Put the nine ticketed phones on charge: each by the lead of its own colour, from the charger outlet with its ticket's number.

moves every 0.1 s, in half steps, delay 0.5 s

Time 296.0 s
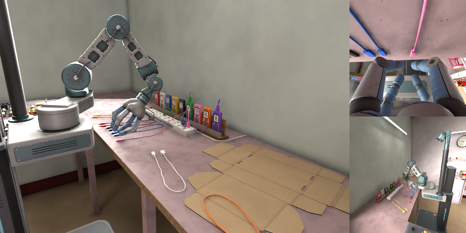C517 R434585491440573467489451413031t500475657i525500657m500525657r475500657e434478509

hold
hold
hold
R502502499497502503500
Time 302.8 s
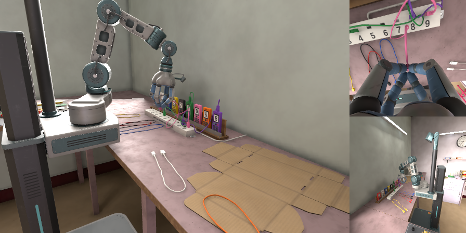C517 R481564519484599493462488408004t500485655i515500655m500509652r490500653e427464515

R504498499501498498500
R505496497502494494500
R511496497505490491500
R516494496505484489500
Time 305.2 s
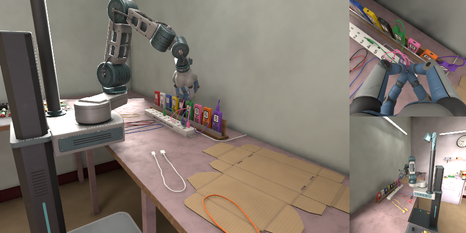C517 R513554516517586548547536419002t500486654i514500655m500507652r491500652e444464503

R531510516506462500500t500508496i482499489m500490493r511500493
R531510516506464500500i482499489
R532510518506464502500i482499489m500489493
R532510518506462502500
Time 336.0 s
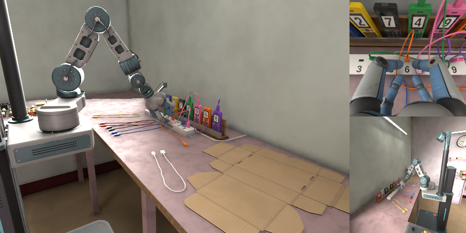C517 R485584539552579534494543410039t500473658i527500658m500531658r471500658e416471504

R525488453482472520500
R525488453480472517500m500499500
R524488455479472515500
R525488458479472515500
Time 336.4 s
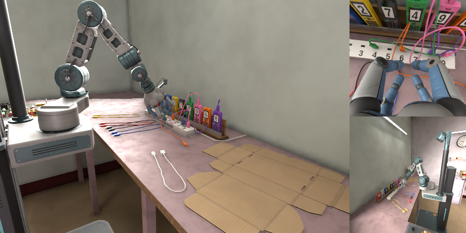C517 R484579529539586534502536407034t500474657i525500658m500528658r473500658e415468499

R525488458479472515500e533514502
R526490456478472512500
R521494458476472510500
R523500459475474507500
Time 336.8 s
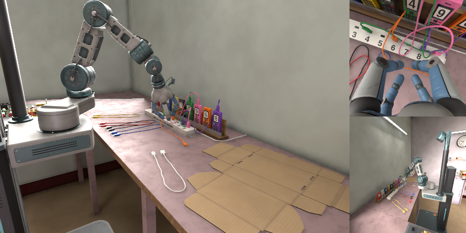C517 R488577519520594528518524405032t500475657i525500658m500526657r474500658e422468496

R525504459475474507500
R522508461475472507500
R524512461474472505500
R522514461474472503500
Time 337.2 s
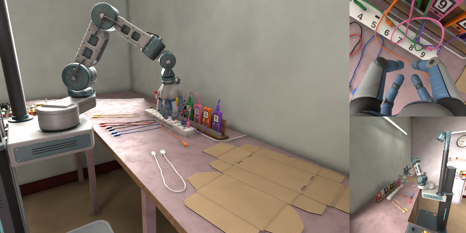C517 R493574509506599515536512408032t500475657i525500658m500525657r474500658e429470496

R520514460474472503500
R522514461473472500500
R522514461473472498500
R520514462473472498500
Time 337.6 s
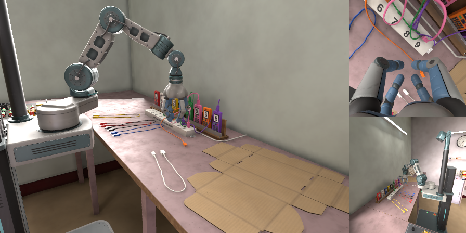C517 R498575500499600498554499416031t500475657i525500658m500525657r474500658e436473498

R520514462474472496500
R519514464474472496500
R516512467476476495500
R511510476483482495500
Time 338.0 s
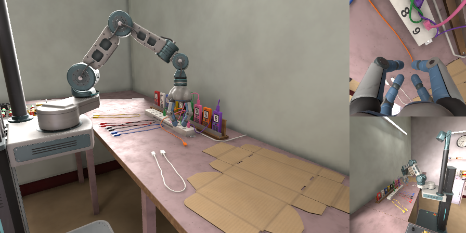C517 R503578491500598479570486430031t500475657i525500658m500525657r474500658e442477502

R507506483489488495500
R502502492494494498500
R501500498498498499500
hold
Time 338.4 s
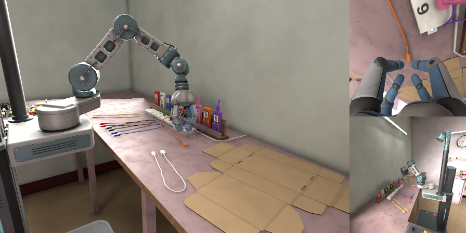C517 R507581483507592463582473450031t500475657i525500658m500525657r474500658e446479505

hold
R499504502494500498500
R499508502490502497500
R498514506483504495500
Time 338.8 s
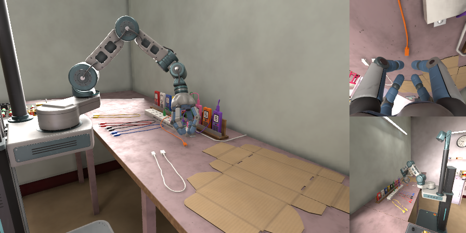C517 R509582478513588455586467461031t500475657i525500658m500525657r474500658e446480506

R498520508475504492500
R495526509469504491500
R495526509467504490500
R495524509469504491500
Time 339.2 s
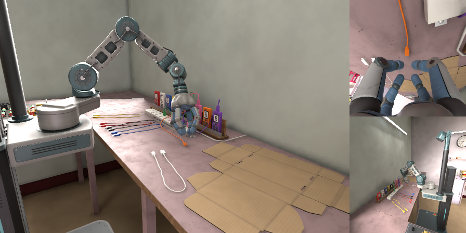C517 R509582479514587453586466462031t500475657i525500658m500525657r474500658e446481507

R498524508475504492500
R498524506485502495500
R498522501492500498500
R498518499496500499500
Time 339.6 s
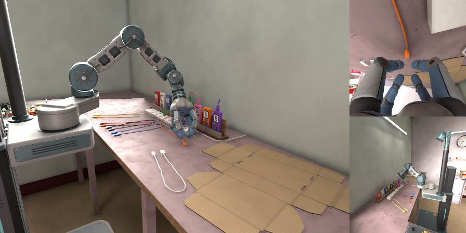C517 R509586480517576438582454466031t500475657i525500658m500525657r474500658e449488514

R500516500
R502512501
R500510500
R500510500499500502500t500497501
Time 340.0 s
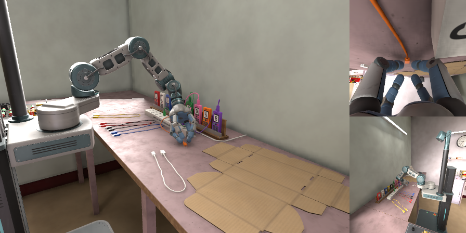C517 R508591481518565426580446472031t500475657i525500658m500525657r474500658e453499523

Ri503500501
Rt500496502
Rt500495502i505500502
Rt500502502i498500502m500494500r507500500
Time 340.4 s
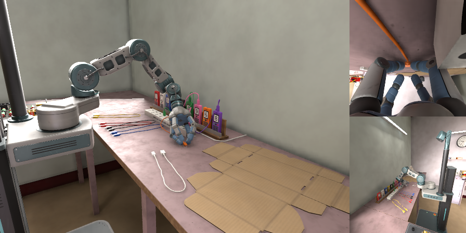C517 R508593481519564426579445473029t500477657i523500657m500525657r474500658e454502524

Rt500499501i501500500m500498499r503500499
Rt500501500i497500499m500495498r506500498
Rt500501499i497500499m500495498r505500498
Rt500501500
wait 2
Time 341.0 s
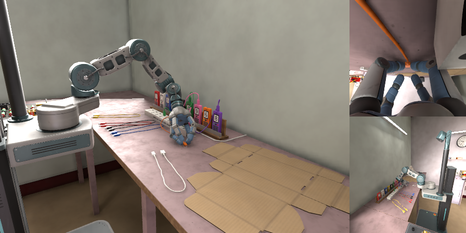C517 R508593481518565426579446472028t500478657i522500657m500525657r475500658e454502524

R501500498
R501494498
R495486494
R488478490500498500500t500501499
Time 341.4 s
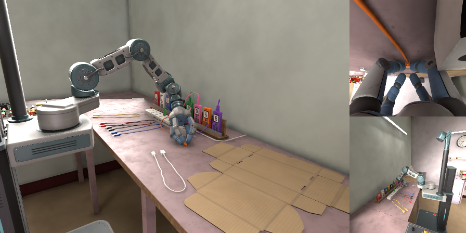C517 R508594481518566427580447472019t500480656i519500656m500519656r481500656e454501524

R473478477504498501500
R458482465508496502500e461458471
R447486455510496503500e455452463
R440488450510496503500e460442459
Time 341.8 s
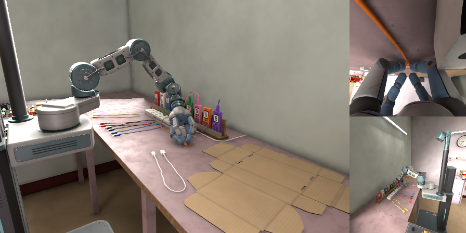C517 R508593481518565426580446472018t500480657i520500656m500518655r482500656e454501524

R441490447510496503500i497500499e463442456
R441490447511494503500e460450452
R442488451511494503500e458452454
R447490455510496503500i498500499e460462459
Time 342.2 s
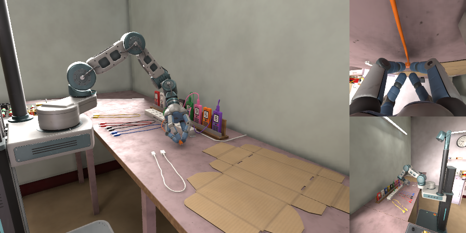C517 R501589475519568429581448473018t500480656i520500656m500517655r483500656e449494521

R460494465507498504500
R473496479t500502500
R486498490502500501500
hold
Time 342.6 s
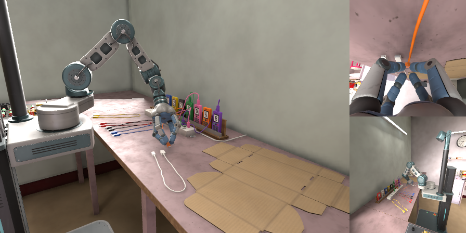C517 R489587464521573435583452472018t500480656i519500656m500517655r483500656e440483511

hold
hold
hold
R496504499494500498500
